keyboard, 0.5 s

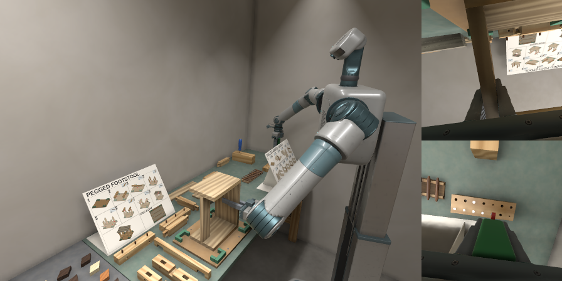R 541 679 1859, -1 100 1, 60 0 80, 42. L 85 674 1100, -80 -1 60, -60 0 -80, 18. Base. Camera 823, 0 31 95, 100 -1 0

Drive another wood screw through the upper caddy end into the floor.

R> a2 r2 w2 x10 L> x18
